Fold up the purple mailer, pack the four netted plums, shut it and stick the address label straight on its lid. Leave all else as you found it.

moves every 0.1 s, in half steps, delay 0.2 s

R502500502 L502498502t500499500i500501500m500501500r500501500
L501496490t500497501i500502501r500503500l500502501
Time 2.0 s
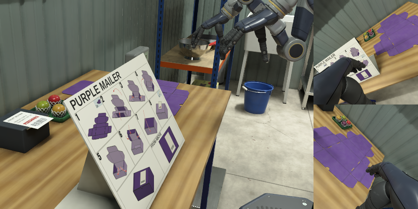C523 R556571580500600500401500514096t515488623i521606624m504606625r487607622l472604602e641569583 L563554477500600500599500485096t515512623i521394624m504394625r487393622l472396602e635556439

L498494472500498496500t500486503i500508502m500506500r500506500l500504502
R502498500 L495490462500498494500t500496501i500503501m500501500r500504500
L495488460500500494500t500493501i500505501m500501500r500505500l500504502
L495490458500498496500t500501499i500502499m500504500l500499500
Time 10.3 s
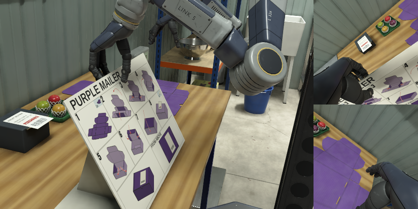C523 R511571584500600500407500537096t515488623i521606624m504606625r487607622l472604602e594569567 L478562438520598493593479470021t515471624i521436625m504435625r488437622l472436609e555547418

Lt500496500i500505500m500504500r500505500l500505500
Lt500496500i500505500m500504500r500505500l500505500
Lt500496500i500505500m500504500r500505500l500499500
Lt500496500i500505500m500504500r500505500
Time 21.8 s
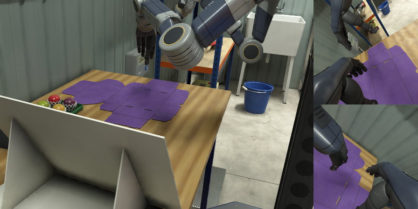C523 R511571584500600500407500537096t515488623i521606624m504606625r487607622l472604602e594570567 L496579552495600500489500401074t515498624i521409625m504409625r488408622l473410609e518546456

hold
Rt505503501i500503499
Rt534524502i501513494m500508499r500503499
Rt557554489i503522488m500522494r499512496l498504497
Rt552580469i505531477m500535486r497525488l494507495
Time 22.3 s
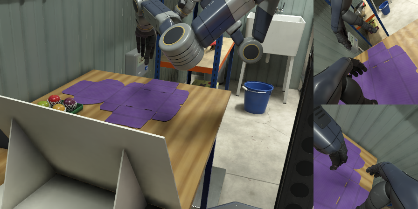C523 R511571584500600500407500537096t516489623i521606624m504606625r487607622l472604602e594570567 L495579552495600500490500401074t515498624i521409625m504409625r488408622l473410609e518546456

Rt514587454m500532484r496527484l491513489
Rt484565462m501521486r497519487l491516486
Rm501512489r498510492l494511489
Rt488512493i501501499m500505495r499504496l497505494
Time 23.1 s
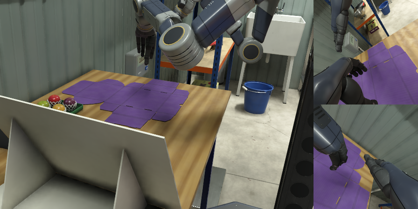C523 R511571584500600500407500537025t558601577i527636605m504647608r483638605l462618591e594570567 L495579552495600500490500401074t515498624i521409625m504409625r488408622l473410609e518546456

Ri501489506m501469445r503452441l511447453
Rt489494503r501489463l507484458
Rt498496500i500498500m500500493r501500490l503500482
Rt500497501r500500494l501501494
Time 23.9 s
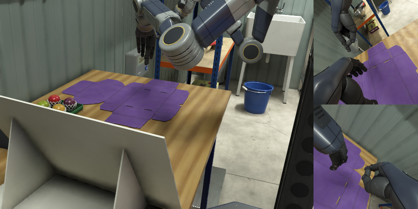C523 R511571584500600500407500537000t533578595i529607624m505540564r490537559l478538555e594570567 L495579552495600500490500401074t515498624i521409625m504409625r488408622l473410609e518546456

R489492494499484503500e489496515
R486490493499480503500e487496522
R484488493501474502500e483494522
R483486494501470502500e480494525
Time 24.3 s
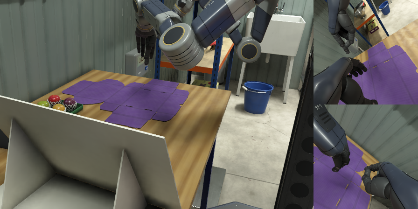C523 R509570583500600500404500529000t533578595i528607624m505540564r490537559l478537554e592569568 L495579552495600500490500401074t515498624i521409625m504409625r488408622l473410609e518546456

R483486494501468504500e482492531
R484486498504464505500e483492537
R486486502506462504500e483490544
R490486506508460503500e485486549
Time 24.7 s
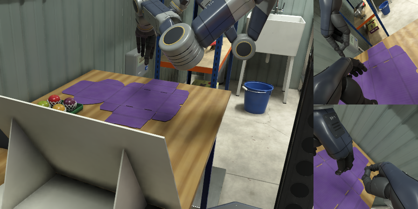C523 R505568582498600500400498507000t533578595i528607624m505540564r490537559l478537554e589568574 L495579552495600500490500401074t515498624i521409625m504409625r488408622l473410609e518546456

R494488513508458503500e491484553
R501492519507458501500e497484557
R507496523507458501500e503482561
R513502527509458501500e511482565
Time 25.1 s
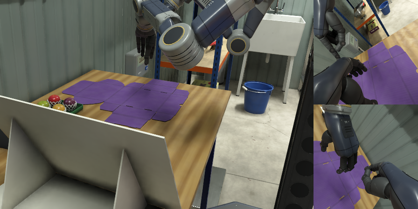C523 R502565583495600505403496476000t533578595i528607624m505540564r490537559l478537554e586565584 L495579552495600500490500401074t515498624i521409625m504409625r488408622l473410609e518546456

R520508533508458499500e518480566
R528512538506460498500e527478567
R536516541504464499500e534478564
R543522543503466497500e542476561
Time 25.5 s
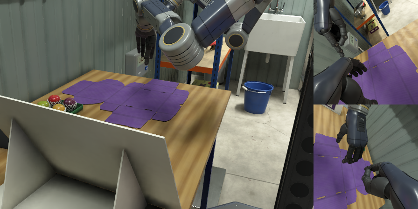C523 R504566590493599510416499446000t533578595i528607624m505540564r490537559l478537554e588561598 L495579552495600500490500401074t515498624i521409625m504409625r488408622l473410609e518546456

R550524544500468496500e547474557
R554526543496472495500e551474551
R558526541493476494500e552474544
R561524538493478494500e552474537
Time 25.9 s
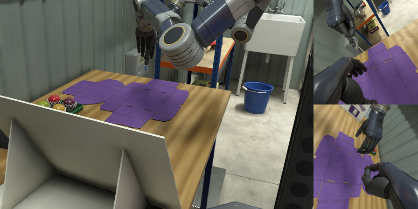C523 R513570599492599510433502426000t533578595i528607624m505540564r490537559l478537554e598556611 L495579552495600500490500401074t515498624i521409625m504409625r488408622l473410609e518546456

R561524534492482497500e551476531
R558522531490486497500e552478527
R554518528490490497500e547478520
R549516521490492497500e541480516
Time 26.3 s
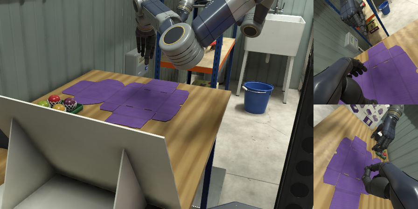C523 R525576608494600504446500416000t533578595i528607624m505540564r490537559l478537554e610551619 L495579552495600500490500401074t515498624i521409625m504409625r488408622l473410609e518546456

R545514516490494497500e537484511
R538510513491496499500e529488508
R527508508494498500500e522490506
R519506505e512492504
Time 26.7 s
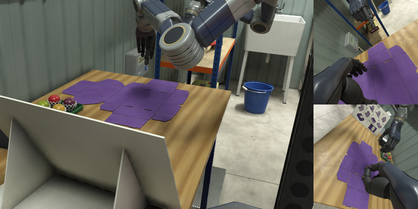C523 R536580613496600496452494413000t533578595i528607624m505540564r490537559l478537554e620547622 L495579552495600500490500401074t515498624i521409625m504409625r488408622l473410609e518546456

R512502502e505494502
R506498498499498498500
R501498497
R499498498500500500500
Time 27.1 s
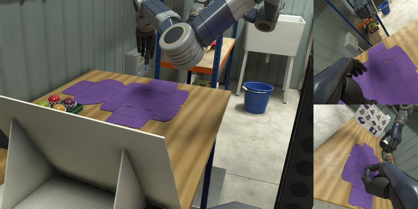C523 R541582615496600493453491412000t533578595i528607624m505540564r490537559l478537554e624546623 L495579552495600500490500401074t515498624i521409625m504409625r488408622l473410609e518546456

hold
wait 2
R503498497
hold
R503498497
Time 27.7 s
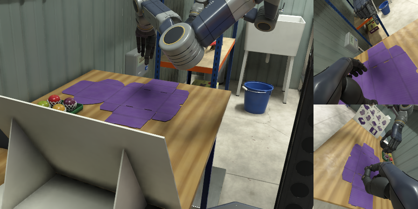C523 R541582615496600492453491412000t533578595i528607624m505540564r490537559l478537554e624546623 L495579552495600500490500401074t515498624i521409625m504409625r488408622l473410609e518546456

hold
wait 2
R501504497 L501504497
R501514497e498516501 L501514497e497512499
R501528497e499532503 L501528497e496528500
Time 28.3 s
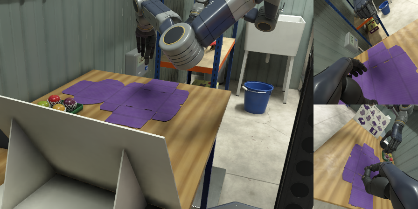C523 R541581614496600492453491412000t533578595i528607624m505540564r490537559l478537554e624546623 L495579552495600500490500401074t515498624i521409625m504409625r488408622l473410609e518546456

R502538499e498542501 L501540497e498540501
R502548499e497544499 L502548499e503544501
R501548497e497544499 L502548499e503544501
R501544497e497542499 L501546497e501544502
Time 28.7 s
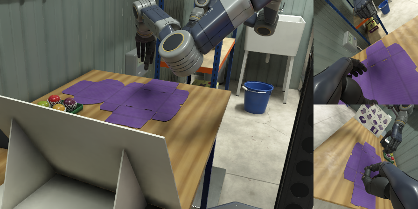C523 R541586614496600492453491412000t533578595i528607624m505540564r490537559l478537554e624552623 L495584552495600500490499401074t515498624i521409625m504409625r488408622l473410609e518551456

R501540497e498540501 L501542497e500542500
R501540497e498540501 L501538497e498540501
R502538499e498540501 L501536497e498540501
R502540499e498540501 L501540497e498540501
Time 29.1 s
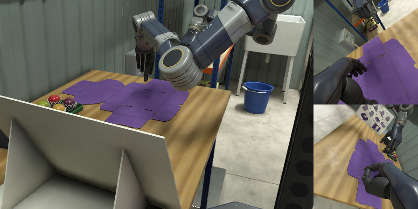C523 R541598614496600492453491412000t533578595i528607624m505540564r490537559l478537554e624561622 L495596552495600500489500401074t515498624i521409625m504409625r488408622l473410609e518561456

R501538497e498540501 L502538499e498540501
R501538497e498540501 L501538497e498540501
R501538497e498540501 L501540497e500540500
R502536499e499538503 L501538497e498540501
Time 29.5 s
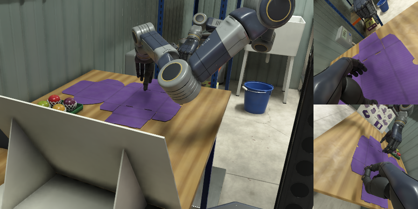C523 R541607614496600492453491412000t533578595i528607624m505540564r490537559l478537554e624571622 L495605552495600500490500401074t515498624i521409625m504409625r488408622l473410609e518570456

R502528499e498536505 L502528499e494536502
R501516497e498524505 L502514499e494522502
hold
R501498497
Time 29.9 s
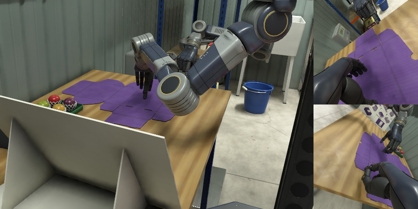C523 R541615614496600492453491412000t533578595i528607624m505540564r490537559l478537554e624579623 L495613552495600500490500401074t515498624i521409625m504409625r488408622l473410609e518579456

hold
hold
hold
R502510499 L502524499502502499500
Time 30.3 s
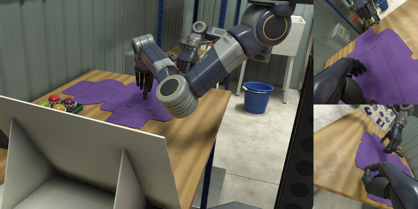C523 R541616614496600492453491412000t533578595i528607624m505540564r490537559l478537554e624580623 L495613552495600500490500401074t515498624i521409625m504409625r488408622l473410609e517580456

R504522500 L504546499
R505526502 L504548499
R504524500 L502536499
R502516499 L501522497
